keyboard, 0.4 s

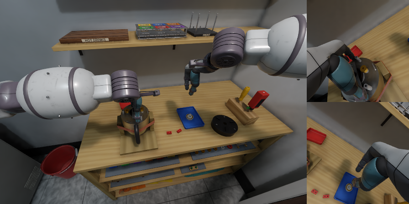R 175 338 469, 1 100 0, -17 0 99, 10, tips 21 36 154, 24 79 155, 9 54 93. L -84 430 418, 1 100 0, 18 0 -98, 74, tips 21 5 153, 21 -123 153, 8 -55 93. Base. Head -10 42. Camera 618, 0 67 74, 100 0 0

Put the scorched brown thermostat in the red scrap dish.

L> a1 r4 x10 thumb 0 1 0 index 0 8 0
